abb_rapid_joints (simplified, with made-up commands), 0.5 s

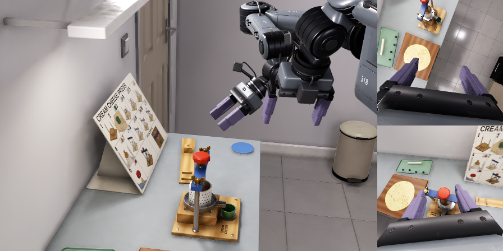R joints 85 51 -92 144 -84 -57 -7, 446 -181 333, 77 9 -63, 11 -99 0, 66. L joints 133 56 -102 125 -73 39 -107, 379 173 503, 1 -35 -94, -99 9 -4, 94. Torso joints 587. Base. Camera 729 1018 907, -14 -89 -44, -99 15 3
T_ROB_R: MoveAbsJ [84.9,51.1,-91.6,143.7,-83.7,-57.4,-6.9], v10, fine, tool0;
T_ROB_R: g_MoveTo 66.0;
T_ROB_L: MoveAbsJ [132.5,56.0,-101.5,125.4,-73.0,38.7,-106.6], v10, fine, tool0;
T_ROB_L: g_MoveTo 94.0;
Set_torso [587.3];
Set_base [0.0,0.0,0.0];

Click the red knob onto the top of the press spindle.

Stop;
